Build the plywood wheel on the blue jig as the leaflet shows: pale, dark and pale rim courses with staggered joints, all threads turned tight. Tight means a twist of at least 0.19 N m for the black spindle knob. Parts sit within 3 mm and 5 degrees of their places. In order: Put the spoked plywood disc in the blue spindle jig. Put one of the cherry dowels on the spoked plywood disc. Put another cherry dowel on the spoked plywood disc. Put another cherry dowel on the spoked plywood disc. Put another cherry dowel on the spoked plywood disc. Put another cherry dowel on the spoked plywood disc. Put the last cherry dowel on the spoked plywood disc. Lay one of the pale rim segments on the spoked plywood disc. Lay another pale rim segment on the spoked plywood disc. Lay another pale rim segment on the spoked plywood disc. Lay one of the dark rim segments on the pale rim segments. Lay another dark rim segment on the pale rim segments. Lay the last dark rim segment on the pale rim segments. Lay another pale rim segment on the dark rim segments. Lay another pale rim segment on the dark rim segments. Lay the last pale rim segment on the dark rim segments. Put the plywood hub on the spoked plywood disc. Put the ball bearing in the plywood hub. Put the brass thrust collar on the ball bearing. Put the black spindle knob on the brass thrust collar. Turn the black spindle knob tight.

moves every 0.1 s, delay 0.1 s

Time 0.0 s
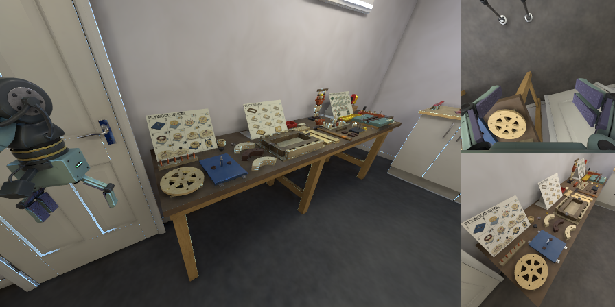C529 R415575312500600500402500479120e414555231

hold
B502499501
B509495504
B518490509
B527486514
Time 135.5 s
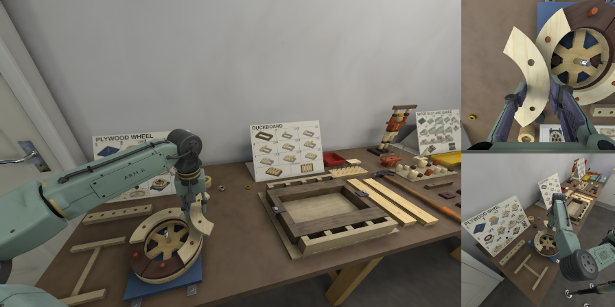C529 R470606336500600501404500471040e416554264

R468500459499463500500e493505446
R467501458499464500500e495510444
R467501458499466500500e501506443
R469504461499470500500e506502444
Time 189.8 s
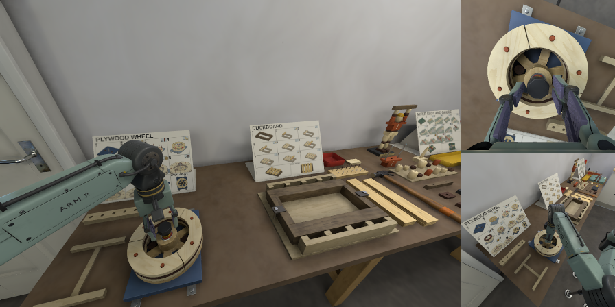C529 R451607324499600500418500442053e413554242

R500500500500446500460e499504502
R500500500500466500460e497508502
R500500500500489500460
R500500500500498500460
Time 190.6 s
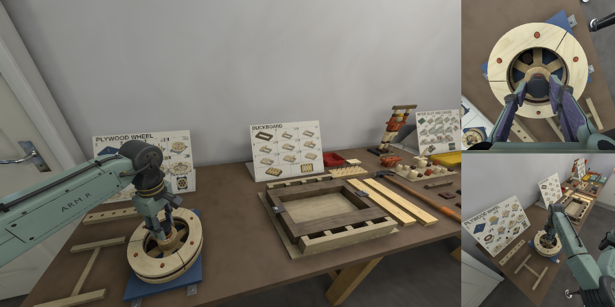C529 R451607324499600500468500405040e413555243

R500500500500504500500
R500500500500524500500
R500500500500546500500e493521505
R500500500500555500500
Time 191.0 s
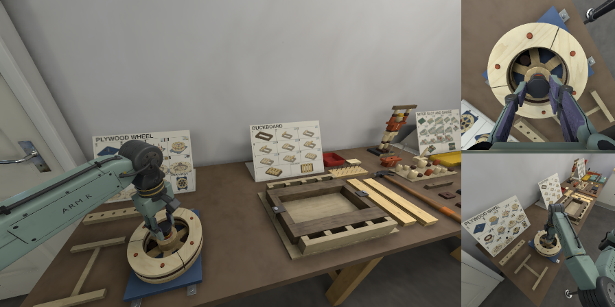C529 R451607324499600500446499416039e412558243

R500500500500557500500e497510502
R500500500500557500500e499503500
R500500500500557500500e501496498
R500500500500556500500e499502498
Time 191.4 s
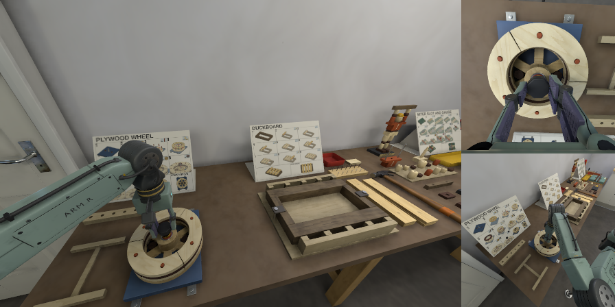C529 R451608324499600500401499485039e410564245

R500500500500558500500e500499498
R500500500500557500500e499503500
R500500500500558500500e500499499
R500500500500558500500e499503500
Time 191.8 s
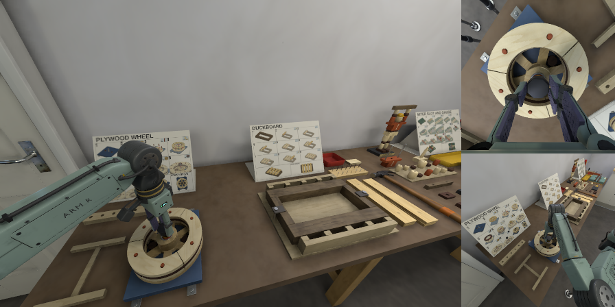C529 R451608324500600501432500573039e410564245

R500500499500558500500e501498499
R500500500500557500500e500502501
R500500500500556500500e500499499
R500500500500557500500e500500501
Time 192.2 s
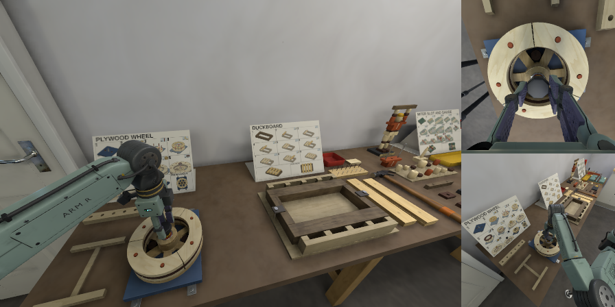C529 R451607324500600500499500600039e410564245

R500500500500558500500e501496499
R500500500500558500500e500501501
R500500500500557500500e500499500
R500500500500557500500e499502501
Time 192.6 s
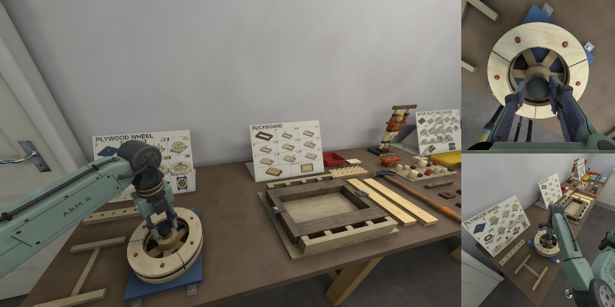C529 R451607324500600500576500565039e410563245

R500500500500556500500e500499500
R500500500500557500500e499504502
R500500500500554500500e497513505
R500500500500534500500
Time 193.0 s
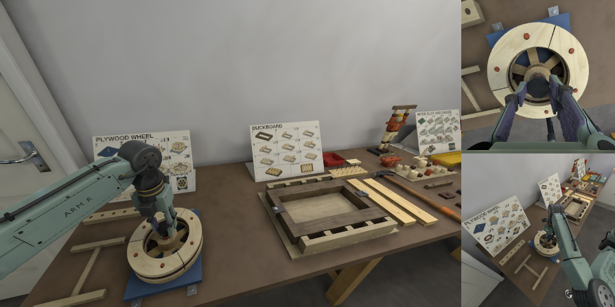C529 R450608324500600500599500487039e410564245

R500500500500512500500
hold
hold
R500500500500500500513
hold
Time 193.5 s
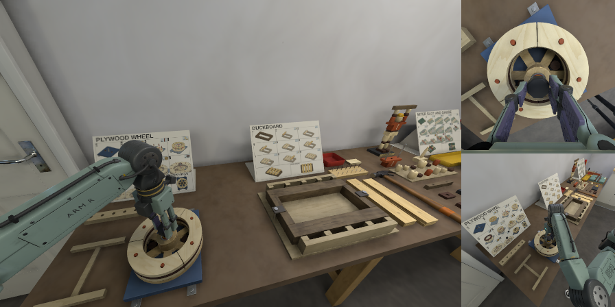C529 R451608324500600500595500467039e409567247

hold
hold
hold
hold
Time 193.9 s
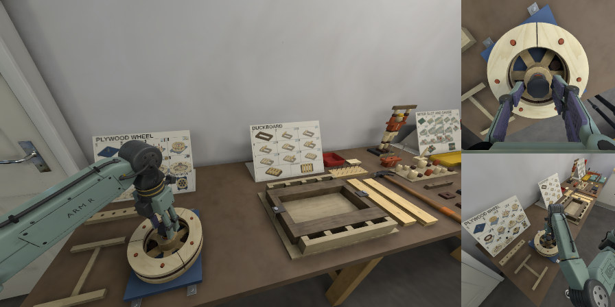C529 R451608324500600500594500467053e409567247

R500500499500496500500
R500500499500476500500e502490495
R500500500500455500500e505479492
R500500500500445500500
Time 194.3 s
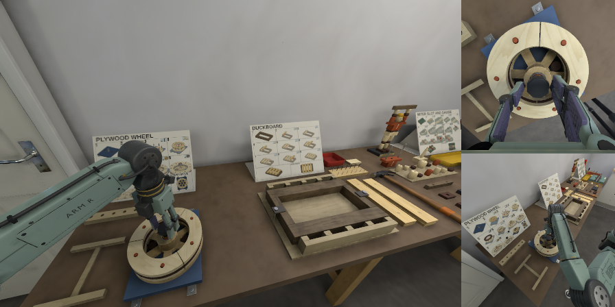C529 R450608324500600499598500481053e410566246

R500500500500443500500e507477492
R500500500500443500500e508475491
R500499500500443500500e505485495
R501499500500443500500e502494497
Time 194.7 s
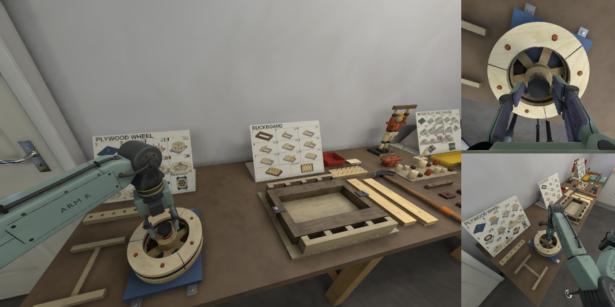C529 R450608324500600500573500568053e413554242

R500500500500442500500e499502499
R500500500500444500500
R500500500500443500500e499502499
R500500500500442500500e498504500
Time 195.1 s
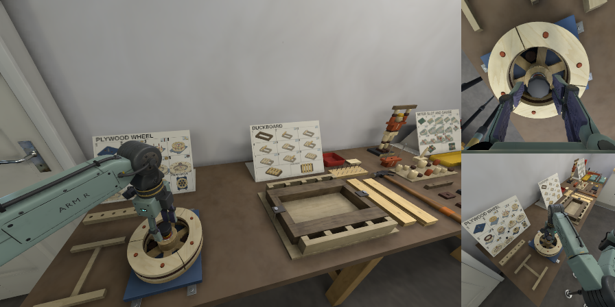C529 R451608324500600500507500600053e413554242

R500501501500443500500e499502500
R500500500500444500500e501498500
R501500500500443500500e501497499
R500500500500443500500e500501501
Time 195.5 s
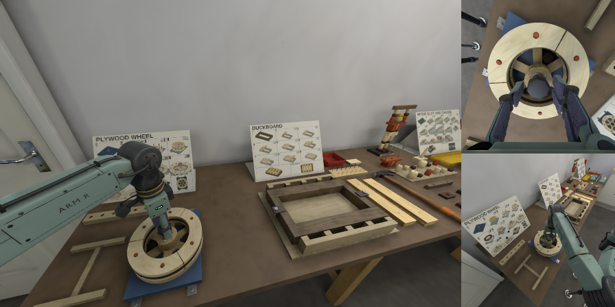C529 R451608324500600500429500570053e413554242

R500500500500442500500e501499500
R500500501500443500500e499502502
R500499500500442500500e500500502
R500500500500443500500e500500501
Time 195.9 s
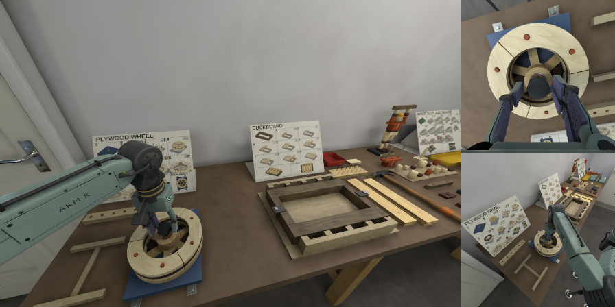C529 R451608324499600501402500481053e413554242

R500500500500443500500e499503501
R500500500500444500500e500500501
R500500500500447500460e501497500
R500500500500466500460
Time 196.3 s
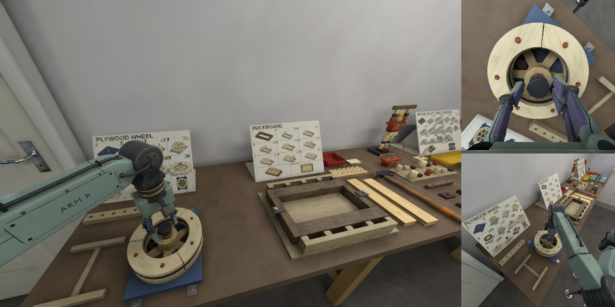C529 R451608324499600500449500414053e413554242

R500500500500488500460
R499500500500498500460
R500500500500500500460
hold
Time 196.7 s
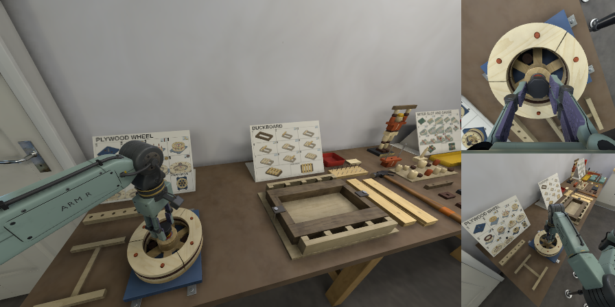C529 R451608324499600500468500405040e413553242

hold
hold
R499500500500504500500
R500500500500523500500
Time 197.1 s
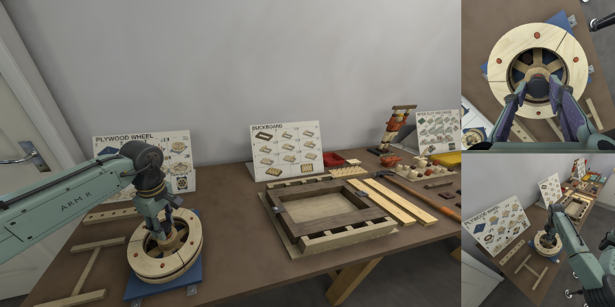C529 R451608324499600500468500405039e413553242

R500500500500543500500
R500500500500553500500e492524506
R500500500500554500500
R500500500500554500500e498507501
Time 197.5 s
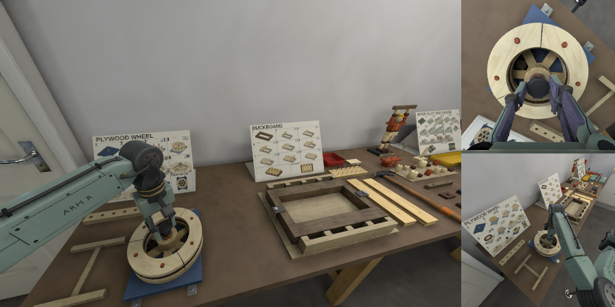C529 R451608324499600500424499435039e411561244

R500500500500554499500e500502500
R500500500500554500500e500501500
R500500500500553500500e499503500
R500500500500553499500e500500499
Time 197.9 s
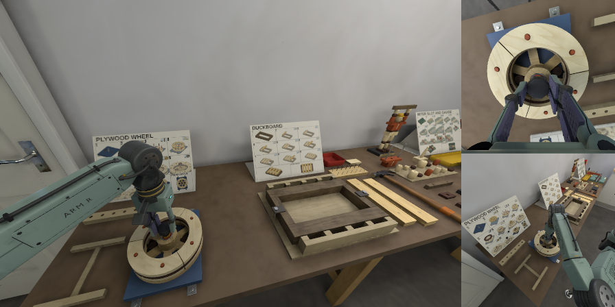C529 R451608324499600501401499511039e410563245

R500500500500554500500e500499499
R500500500500554500500e501497499
R500500500500555500500e500500500
R501500500500553500500e499505502
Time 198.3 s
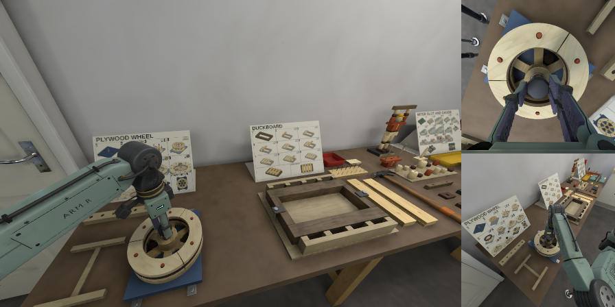C529 R451608324500600501439499579039e410563244

R501500500500555500500e500501501
R501500500500554500500e500501501
R501500500500553500500e500499500
R501500500500554500500e500499500
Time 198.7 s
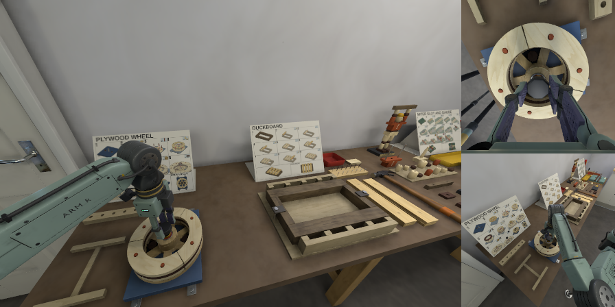C529 R450608324500600501515499599039e410564245

R501500499500555500500e501497500
R501500499500554500500e500500500
R501500499500552500500e501497500
R500500499500541500500e500500500
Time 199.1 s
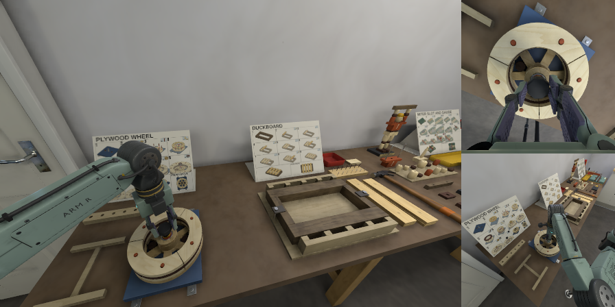C529 R450608324500600500587500549039e410563245

R500500499500530500500
R500500499500525500500e498509503
R500500499500523500500
R500500499500524500500e498509502
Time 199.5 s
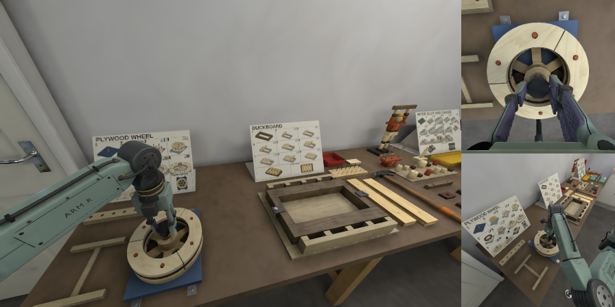C529 R450608324500600500599500510039e410565245

R500500499500523500500
R500500499500515500500
hold
hold
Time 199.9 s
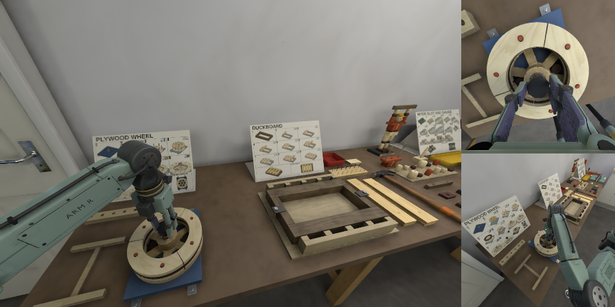C529 R450608324501600500599499484040e409568246

R500501500500503500518
hold
R500500500
hold
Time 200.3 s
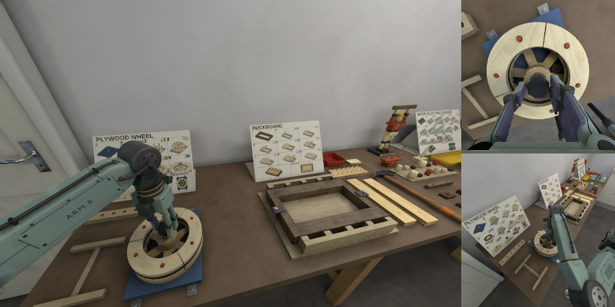C529 R450608324501600500598499482047e409569247

hold
hold
hold
hold
R500486499e502491501
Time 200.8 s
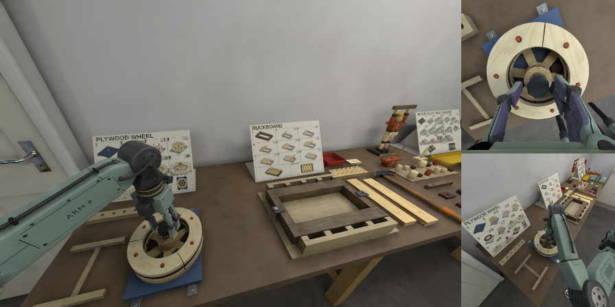C529 R450608324501600500598499481057e409569247

R501471498e504482501
R506462491e506477498
R511461482
R517472471
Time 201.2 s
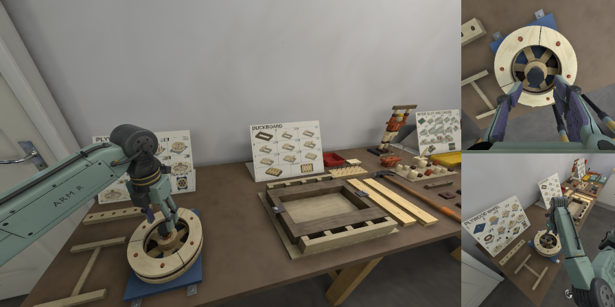C529 R452595321500600500598500480057e410563246

R522483462499500500500e503491479
R525494458e502495474
R525500458e502498474
R520504464e502501478
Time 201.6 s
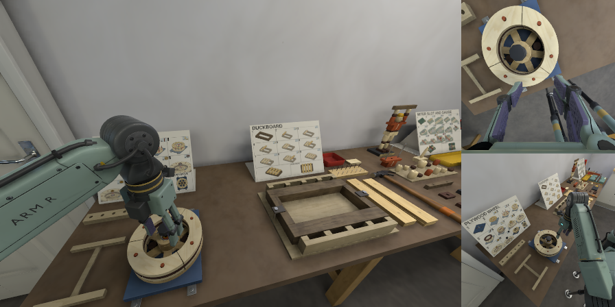C529 R462589305500600500598500480057e412559238

R514505474e502502485
R509504486
hold
hold
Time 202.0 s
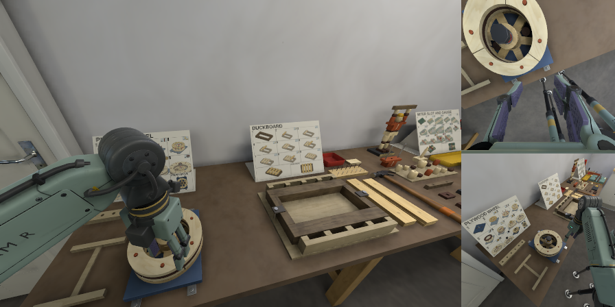C529 R467590296500600500598500480057e412559230

hold
hold
hold
hold
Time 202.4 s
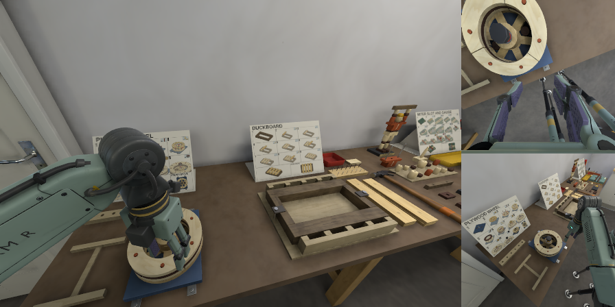C529 R467590296500600499598499481057e412559230

hold
hold
hold
hold
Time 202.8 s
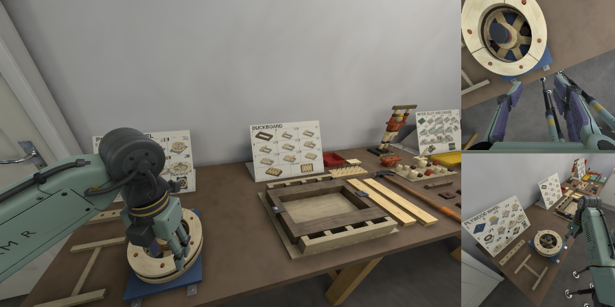C529 R467590296500600499598499481057e412559231

done
